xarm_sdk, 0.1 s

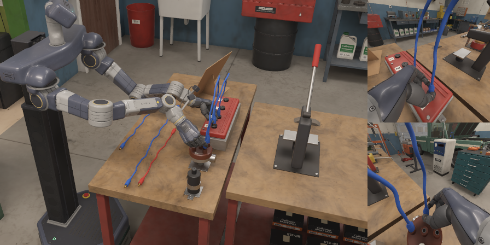R 731 -70 144, 50 33 -80, 57 -82 1, 4, tips 16 34 124, 16 60 125, 7 45 63, -10 43 56, -22 42 51. L 720 150 131, 58 -28 -77, -43 -90 0, 4, tips 16 -33 124, 16 -59 125, 6 -45 63, -10 -43 56, -22 -42 50. Base. Camera 1040 -1425 1137, -24 81 -54, 96 29 1
right.set_servo_cartesian([730.6, -69.5, 144.1, 179.2, -37.0, 35.0])
right.set_gripper_position(35)
right.move_thumb(15.7, 33.7, 124.3)
right.move_index(16.2, 60.2, 124.8)
right.move_middle(6.7, 45.1, 63.1)
right.move_ring(-10.4, 43.3, 55.7)
right.move_little(-22.0, 41.7, 51.0)
left.set_servo_cartesian([720.3, 150.3, 130.8, 179.9, -39.9, -25.5])
left.set_gripper_position(40)
left.move_thumb(15.7, -32.9, 123.9)
left.move_index(16.5, -59.2, 125.3)
left.move_middle(6.5, -45.5, 62.5)
left.move_ring(-10.0, -43.2, 55.7)
left.move_little(-22.0, -42.2, 50.5)
base.move(0.0, 0.0, 0.0)

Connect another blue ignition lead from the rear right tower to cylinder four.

right.set_servo_cartesian([730.9, -69.7, 141.2, 179.2, -37.0, 35.1])
right.set_gripper_position(0)
right.move_thumb(16.7, 55.7, 115.3)
right.move_index(19.2, 39.2, 115.8)
right.move_middle(6.6, 44.7, 63.1)
right.move_ring(-10.2, 42.8, 55.8)
right.move_little(-21.3, 40.8, 51.8)
left.set_servo_cartesian([720.6, 150.1, 128.9, 179.9, -39.9, -25.5])
left.set_gripper_position(0)
left.move_thumb(17.7, -53.9, 115.9)
left.move_index(19.5, -38.2, 116.3)
left.move_middle(6.5, -45.1, 63.0)
left.move_ring(-10.1, -43.4, 55.5)
left.move_little(-21.4, -41.7, 50.8)
base.move(0.1, 0.0, 0.0)
